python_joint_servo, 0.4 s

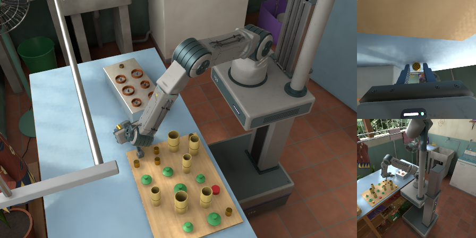R joints -28 65 -13 92 -60 50 -34, 619 -8 817, 22 -79 -58, 96 27 -1, 35. Torso joints 568. Base. Camera 712 947 1896, -23 -63 -74, -94 34 0
arm.servo_j([-0.487, 1.137, -0.236, 1.597, -1.048, 0.881, -0.595])
arm.gripper.move(0.035)
torso.move(0.568)
base.move(0.000, 0.000, 0.000)

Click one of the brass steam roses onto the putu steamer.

arm.servo_j([-0.488, 1.138, -0.241, 1.607, -1.060, 0.868, -0.586])
arm.gripper.move(0.000)
base.move(0.000, 0.000, 0.001)
